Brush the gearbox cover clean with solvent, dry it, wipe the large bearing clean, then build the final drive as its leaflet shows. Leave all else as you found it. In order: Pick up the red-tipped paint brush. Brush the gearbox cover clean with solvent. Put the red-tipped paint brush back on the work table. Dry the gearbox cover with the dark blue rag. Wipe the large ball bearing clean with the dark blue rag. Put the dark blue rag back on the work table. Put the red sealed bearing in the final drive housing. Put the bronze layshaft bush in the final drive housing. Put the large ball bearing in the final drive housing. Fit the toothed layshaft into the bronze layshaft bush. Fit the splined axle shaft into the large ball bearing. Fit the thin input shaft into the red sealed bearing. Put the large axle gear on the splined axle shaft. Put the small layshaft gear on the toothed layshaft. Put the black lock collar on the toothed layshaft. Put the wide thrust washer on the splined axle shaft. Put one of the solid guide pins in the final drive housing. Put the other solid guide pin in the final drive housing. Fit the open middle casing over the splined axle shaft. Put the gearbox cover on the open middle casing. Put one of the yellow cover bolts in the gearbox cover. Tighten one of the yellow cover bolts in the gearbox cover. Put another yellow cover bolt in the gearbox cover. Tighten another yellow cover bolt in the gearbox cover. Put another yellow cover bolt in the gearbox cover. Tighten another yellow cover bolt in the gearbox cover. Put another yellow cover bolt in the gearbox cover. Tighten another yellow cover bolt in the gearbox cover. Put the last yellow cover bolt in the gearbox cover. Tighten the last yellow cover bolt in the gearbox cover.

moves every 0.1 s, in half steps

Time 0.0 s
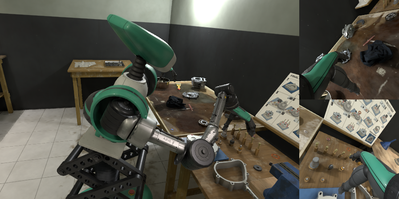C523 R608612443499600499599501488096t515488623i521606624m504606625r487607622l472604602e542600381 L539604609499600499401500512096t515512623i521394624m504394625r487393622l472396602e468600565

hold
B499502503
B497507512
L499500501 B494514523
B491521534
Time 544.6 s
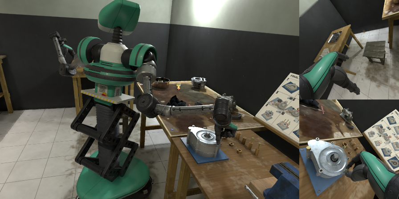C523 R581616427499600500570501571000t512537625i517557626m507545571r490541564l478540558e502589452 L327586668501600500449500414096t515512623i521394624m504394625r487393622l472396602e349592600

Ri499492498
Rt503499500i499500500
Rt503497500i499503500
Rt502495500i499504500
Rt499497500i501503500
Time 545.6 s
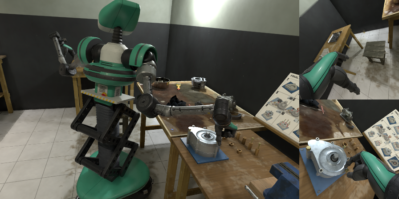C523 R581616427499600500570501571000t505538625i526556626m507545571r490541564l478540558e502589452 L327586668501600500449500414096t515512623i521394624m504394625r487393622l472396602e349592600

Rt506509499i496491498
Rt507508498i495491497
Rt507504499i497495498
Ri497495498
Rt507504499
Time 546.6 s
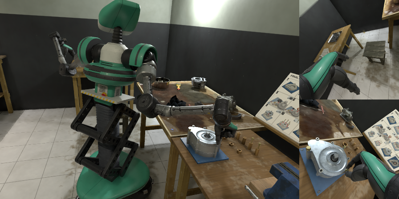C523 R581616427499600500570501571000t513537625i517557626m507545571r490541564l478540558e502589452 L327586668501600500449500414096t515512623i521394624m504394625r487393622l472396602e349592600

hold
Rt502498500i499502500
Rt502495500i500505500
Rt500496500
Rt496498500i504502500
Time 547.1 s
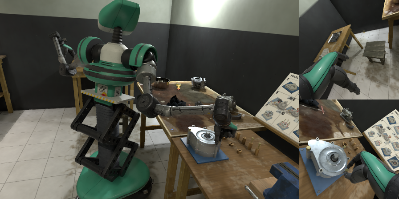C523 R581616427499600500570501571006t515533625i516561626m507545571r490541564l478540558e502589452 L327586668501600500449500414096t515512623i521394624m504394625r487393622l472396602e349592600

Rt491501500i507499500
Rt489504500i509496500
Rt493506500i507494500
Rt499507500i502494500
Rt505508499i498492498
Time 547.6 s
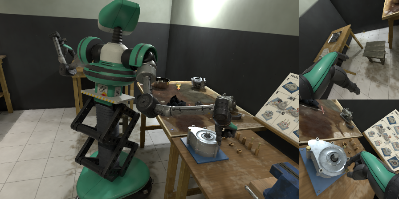C523 R581616427499600500570501571000t505539625i526555626m507545571r490541564l478540558e502589452 L327586668501600500449500414096t515512623i521394624m504394625r487393622l472396602e349592600

Rt507509499i495491498
Rt507505499i496494498
hold
Rt507504499i498495498
Rt507505499i497495498
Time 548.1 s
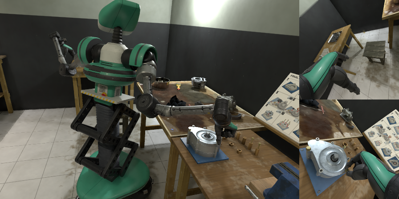C523 R581616427499600500570501571000t508540625i522555626m507545571r490541564l478540558e502589452 L327586668501600500449500414096t515512623i521394624m504394625r487393622l472396602e349592600

Rt508505498
Rt508506498i497494498
Rt508507497i497493497
hold
Rt507508497
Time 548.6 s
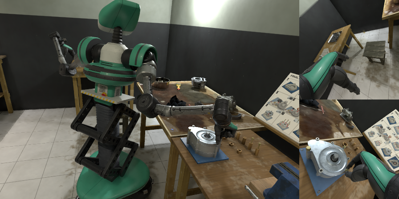C523 R581616427499600500570501571000t513537625i516557626m507545571r490541564l478540558e502589452 L327586668501600500449500414096t515512623i521394624m504394625r487393622l472396602e349592600

Rt503499500i499501500
Rt502496500i499504500
Rt501495500i499504500
Rt498497500i502503500
R500500500t493500500i506500500
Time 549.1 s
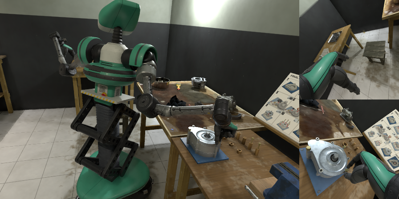C523 R581616427499600500570501571006t514532625i517561626m507545571r490541564l478540558e502589452 L327586668501600500449500414096t515512623i521394624m504394625r487393622l472396602e349592600

Rt490504500i510497500
Rt490505500i509495500
Rt496506500i504494500
Rt502507499i498493498
Rt507509499i495491498
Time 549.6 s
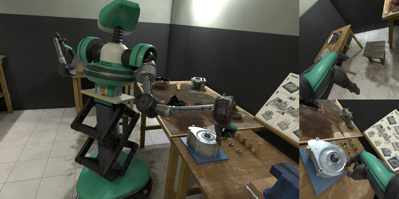C523 R581616427499600500570501571000t506540624i525554626m507545571r490541564l478540558e502589452 L327586668501600500449500414096t515512623i521394624m504394625r487393622l472396602e349592600

Rt508506499i496494498
hold
Rt507504499i498495498
Ri497495498
Rt507505499
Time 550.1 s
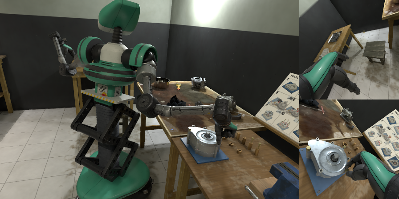C523 R581616427499600500570501571000t509539625i521555626m507545571r490541564l478540558e502589452 L327586668501600500449500414096t515512623i521394624m504394625r487393622l472396602e349592600

Rt508506498i497494497
Ri497493497
Rt507507497
Rt507508497
Rt504500500i499500500
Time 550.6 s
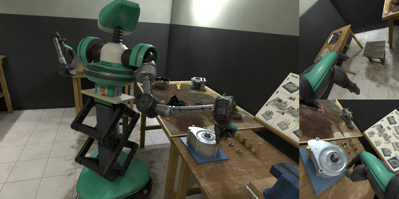C523 R581616427499600500570501571000t514537625i517557626m507545571r490541564l478540558e502589452 L327586668501600500449500414096t515512623i521394624m504394625r487393622l472396602e349592600

Rt503497500i499503500
Rt502495500i499505500
Rt499496500i500503500
Rt495498500i504501500
Rt490502500i508498500
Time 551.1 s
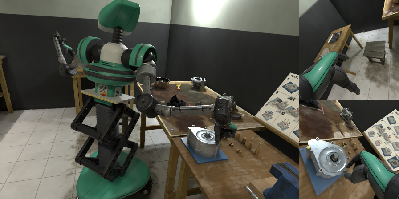C523 R581616427499600500570501571006t513532625i518561626m507545571r490541564l478540558e502589452 L327586668501600500449500414096t515512623i521394624m504394625r487393622l472396602e349592600

Rt490505500i510496500
Rt493506500i506495500
Rt500507499i501493499
Rt505509499i496491498
Rt508509499i496491498
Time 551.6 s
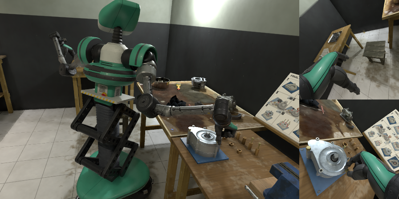C523 R581616427499600500570501571000t507541624i524554626m507545571r490541564l478540558e502589452 L327586668501600500449500414096t515512623i521394624m504394625r487393622l472396602e349592600

Rt507504500i496495499
Rt507504499
Rt507504499i497495498
Rt507505498
Rt507506498i497494497
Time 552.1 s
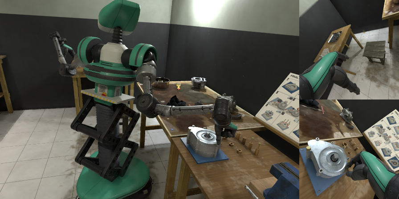C523 R581616427499600500570501571000t509539625i521555627m507545571r490541564l478540558e502589452 L327586668501600500449500414096t515512623i521394624m504394625r487393622l472396602e349592600

Rt508506498
Ri497493497
Rt507508497
hold
Rt503499500i499501500
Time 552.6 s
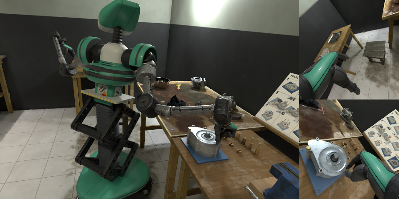C523 R581616427499600500570501571000t514537625i516557626m507545571r490541564l478540558e502589452 L327586668501600500449500414096t515512623i521394624m504394625r487393622l472396602e349592600

Rt503495500i499504500
Rt502495500i499504500
R500500500t497497500i502503500
Rt492501500i507500500
Rt489504500i510497500
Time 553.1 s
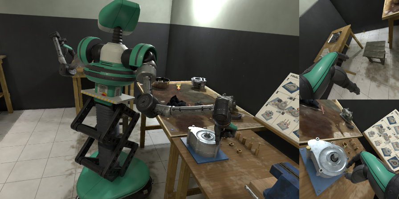C523 R581616427499600500570501571005t510533625i521561626m507545571r490541564l478540558e502589452 L327586668501600500449500414096t515512623i521394624m504394625r487393622l472396602e349592600

Rt491505500i509495500
Rt497506499i503494499
Rt504508499i498492498
Rt507509499i495491498
Rt508505500i496494499
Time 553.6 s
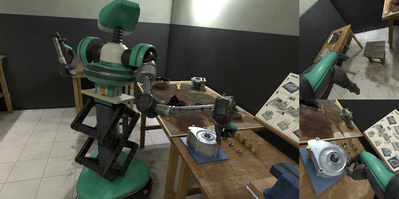C523 R581616427499600500570501571000t507541624i524553626m507545571r490541564l478540558e502589452 L327586668501600500449500414096t515512623i521394624m504394625r487393622l472396602e349592600

hold
Rt507504499i497495498
hold
Rt507505498i496495497
Rt508506498
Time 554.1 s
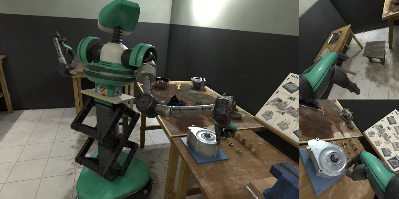C523 R581616427499600500570501571000t510538625i520556626m507545571r490541564l478540558e502589452 L327586668501600500449500414096t515512623i521394624m504394625r487393622l472396602e349592600

Ri497493497
Rt507508497
Ri499492498
Rt503499500i498500500
Rt503497500i499503500
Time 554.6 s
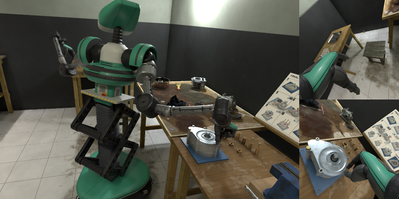C523 R581616427499600500570501571001t515536625i516558626m507545571r490541564l478540558e502589452 L327586668501600500449500414096t515512623i521394624m504394625r487393622l472396602e349592600

Rt502495500i499504500
Rt499497500i502503500
Rt494499500i506501500
Rt490503500i509498500
Rt490505500i509495500
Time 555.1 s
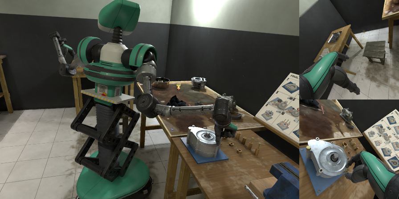C523 R581616427499600500570501571004t508534625i523560626m507545571r490541564l478540558e502589452 L327586668501600500449500414096t515512623i521394624m504394625r487393622l472396602e349592600

Rt495506499i505495499
Rt501507499i500493498
Rt506509499i496492498
Rt507508499i495492498
Rt507504500i497495499
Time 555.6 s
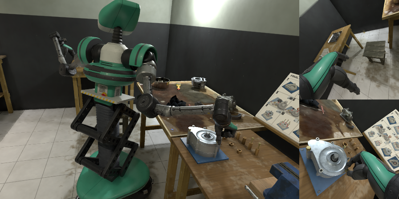C523 R581616427499600500570501571000t507541624i523554626m507545571r490541564l478540558e502589452 L327586668501600500449500414096t515512623i521394624m504394625r487393622l472396602e349592600

Ri497495498
Rt507504499
Rt507505498i497495498
Rt508506498i497494498
Ri497494498
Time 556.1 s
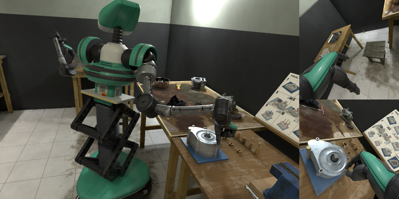C523 R581616427499600500570501571000t511538625i520556626m507545571r490541564l478540558e502589452 L327586668501600500449500414096t515512623i521394624m504394625r487393622l472396602e349592600

Rt508507497i497493497
hold
hold
Rt503498500i499502500
Rt502495500i499505500
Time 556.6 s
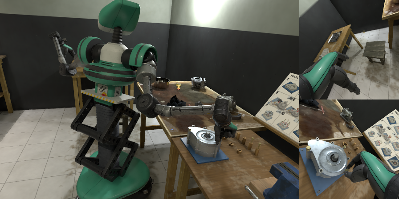C523 R581616427499600500570501571001t515535624i516558626m507545571r490541564l478540558e502589452 L327586668501600500449500414096t515512623i521394624m504394625r487393622l472396602e349592600

Rt501496500
Rt496498500i504502500
R500500500t491501500i508499500
Rt489504500i510496500
Rt492506500i507495500
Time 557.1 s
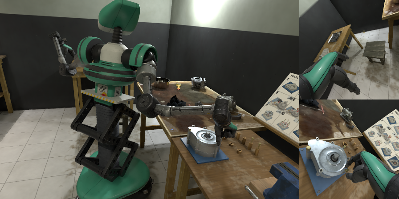C523 R581616427499600500570501571002t506535625i525559626m507545571r490541564l478540558e502589452 L327586668501600500449500414096t515512623i521394624m504394625r487393622l472396602e349592600

Rt499507500i502494500
Rt505508499i497492498
Rt507509499i495491498
Rt507505499i496494498
Ri497495498
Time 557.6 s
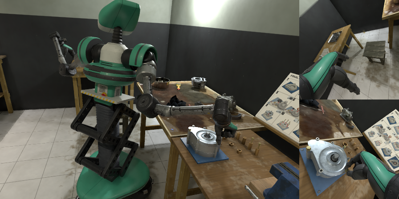C523 R581616427499600500570501571000t508540625i523554626m507545571r490541564l478540558e502589452 L327586668501600500449500414096t515512623i521394624m504394625r487393622l472396602e349592600

Rt507504499
Rt507505499i497495498
Rt508505498
Rt508506498i497494498
Ri497493497
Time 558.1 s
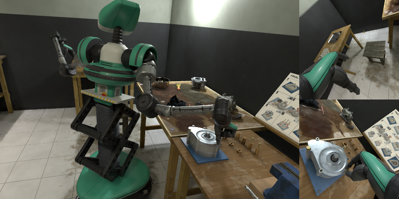C523 R581616427499600500570501571000t513539624i519555626m507545571r490541564l478540558e502590452 L327586668501600500449500414096t515512623i521394624m504394625r487393622l472396602e349592600

Rt506506498
hold
Rt504497500i499502500
Rt504495500i499505500
Rt503495500i499505500
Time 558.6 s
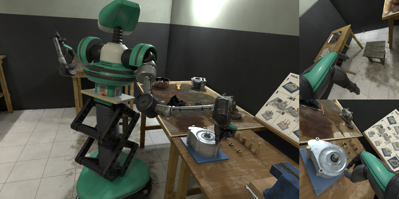C523 R581617427499600500570501571003t516534625i516560626m507545571r490541564l478540558e502590452 L327586668501600500449500414096t515512623i521394624m504394625r487393622l472396602e349592600

Rt498497500i502503500
Rt493500500i506500500
Rt489503500i509497500
Rt490505500i508495500
Rt496506500i504495500
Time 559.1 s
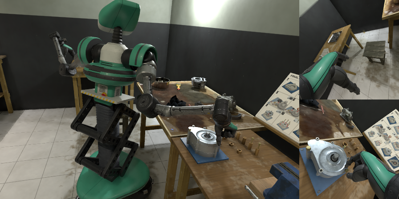C523 R581616427499600500570501571000t504536625i526558626m507545571r490541564l478540558e502589452 L327586668501600500449500414096t515512623i521394624m504394625r487393622l472396602e349592600

Rt503508499i499493499
Rt507509499i496491498
Rt508506499i496493498
hold
Rt507504499i497495498
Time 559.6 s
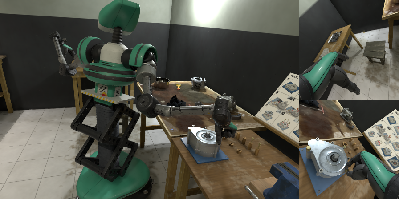C523 R581616427499600500570501571000t507540624i523555626m507545571r490541564l478540558e502589452 L327586668501600500449500414096t515512623i521394624m504394625r487393622l472396602e349592600

Rt508505499i497494498
Ri496494498
Rt509506498
Ri497493497
Rt508506498i498493497
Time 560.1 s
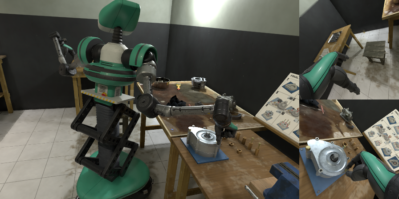C523 R581617427499600500570501571000t511539624i518555626m507545571r490541564l478540558e502589452 L328586668501600500449500414096t515512623i521394624m504394625r487393622l472396602e349592600

Rt507506498
Rt505497500i499502500
Rt504496500i499504500
Rt503495500i499505500
Rt500496500i500503500
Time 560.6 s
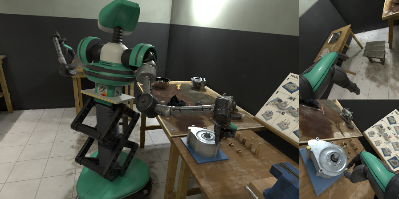C523 R581616427499600500570501571004t516534624i516561626m507545571r490541564l478540558e502589452 L327586668501600500449500414096t515512623i521394624m504394625r487393622l472396602e349592600

Rt495498500i504501500
R500500500t490502500i508498500
Rt489505500i510496500
Rt493506500i506495500
Rt500507500i501494499
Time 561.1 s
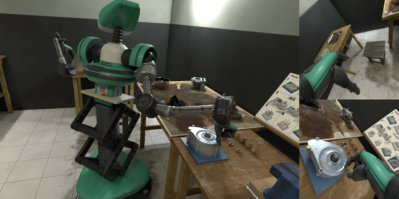C523 R581617427499600500570501571000t504537625i526557626m507545571r490541564l478540558e502590452 L327586668501600500449500414096t515512623i521394624m504394625r487393622l472396602e349592600

Rt506508499i497491498
Rt508509499i496491498
Rt507505500i496494499
Rt507504499
Rt508504499i497495498
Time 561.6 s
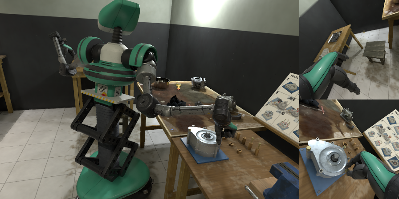C523 R581616427499600500570501571000t507540625i522555627m507545571r490541564l478540558e502590452 L327586668501600500449500414096t515512623i521394624m504394625r487393622l472396602e349592600

Rt508505498i497495497
Rt508505498i497494497
Rt509506498i497494497
Ri497493498
Rt507505498
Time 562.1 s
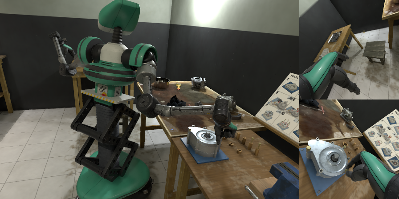C523 R581617427499600500570501571000t511539624i517556626m507545571r490541564l478540558e502590452 L327586668501600500449500414096t515512623i521394624m504394625r487393622l472396602e349592600

Rt507506498
Rt504504499i500494498
Rt504499500i500500499
Rt504494500i499505499
hold
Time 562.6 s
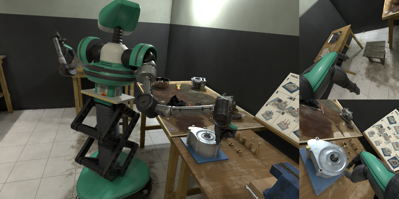C523 R581617427499600500570501571003t515535624i516560626m507545571r490541564l478540558e502589452 L327586668501600500449500414096t515512623i521394624m504394625r487393622l472396602e349592600

Rt503496500
Rt500498500
Ri500501500
Ri500499500
Ri500501500m500499501
Rm500499503r500499501l500499501
Ri500501500
R500492500t500498500i500502500r500499501
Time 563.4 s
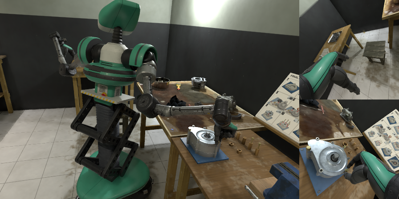C523 R581617427499600500570501571006t515532624i516562625m507544574r490540565l478539559e502590452 L327586668501600500449500414096t515512623i521394624m504394625r487393622l472396602e349592600

R501472501r500500501l501500501
R517460506
R558474523
R599496540
R619510548
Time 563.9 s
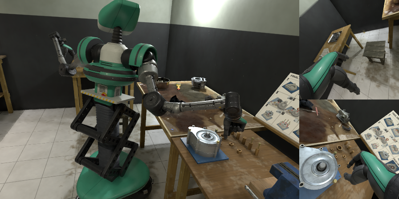C523 R595611433498600501570501571009t515530624i516563625m507544574r490540566l479539559e510586451 L327586668501600500449500414096t515512623i521394624m504394625r487393622l472396602e349592600

R622514548
R622512548499500499500
R621512550
R615512547
R601514540
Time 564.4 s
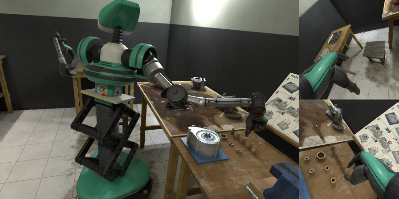C523 R626615445498600500570501572009t515530624i516563625m507544574r490540566l479539559e535578458 L327586668501600500449500414096t515512623i521394624m504394625r487393622l472396602e349592600

R574520528
R543520515
R518512505
R504504502
hold
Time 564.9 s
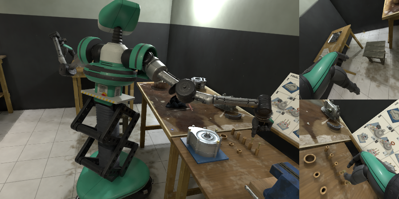C523 R634619448499600500570501572009t515530624i516563625m507544574r490540566l479539559e545573464 L327586668501600500449500414096t515512623i521394624m504394625r487393622l472396602e349592600

hold
R501514499
R503526500
R503528500
R500524500499498499500
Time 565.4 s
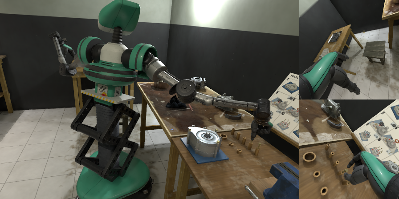C523 R634623448499600500570501572009t515530624i516563625m507544574r490540566l479539559e546574465 L327586668501600500449500414096t515512623i521394624m504394625r487393622l472396602e349592600

R500514500
hold
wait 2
Rt500502500i500498500
Rt500504500i500495500
hold
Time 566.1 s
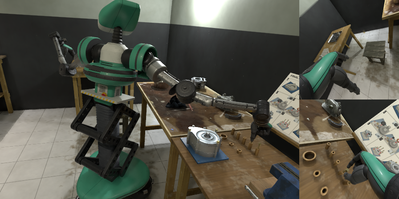C523 R634625448499600499569501572006t515532624i516561625m507544574r490540566l479539559e546574465 L327586668501600500449500414096t515512623i521394624m504394625r487393622l472396602e349592600

Rt499504500i500495500
Rt500504500i501495500
Rt500499500i500499500
Rt501503499i501495498r500500499
Rt501508497i501492496m500500497r500500497l500500498
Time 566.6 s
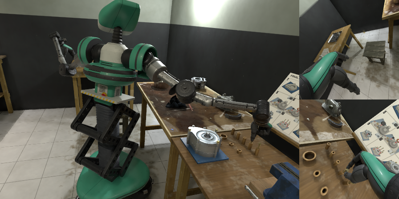C523 R634625448499600499569501572002t515533624i516557626m507544574r490540566l479539559e546574465 L327586668501600500449500414096t515512623i521394624m504394625r487393622l472396602e349592600

Rt501512496i502490496
Rm500500497r500500497l500500497
Rt500508498i501493498m500500497r500500497
Rt500504499i500496499m500500497l501500498
Rt500503499i500497499m500500497r500500497l500501498
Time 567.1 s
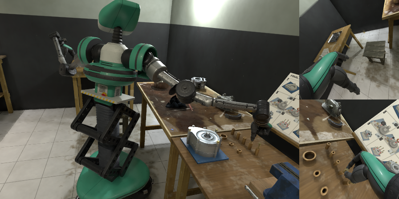C523 R634625448499600499569501572000t515535624i516557625m507544569r490540561l479539556e546574465 L327586668501600500449500414096t515512623i521394624m504394625r487393622l472396602e349592600

R500496500m500500497r500501498
R500474500l500501499
R497450500r499501499
R493428501
R483418502
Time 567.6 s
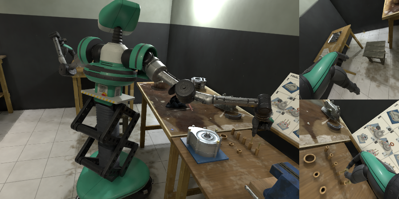C523 R634616448500600499569501572001t515535624i516557625m507544566r490541559l479541554e544573463 L327586668501600500449500414096t515512623i521394624m504394625r487393622l472396602e349592600

R463408507t501505499i501496499
R440406508t501506499i501494499l500500499e445514466
R414426513501500499500t501507498i501493498m500500499r500501499e425532462
R394452518501500499500t501507498i501492497m500500498r500501498l500501498
R381480521501500499500t501509497i502491496m500501498r500501498
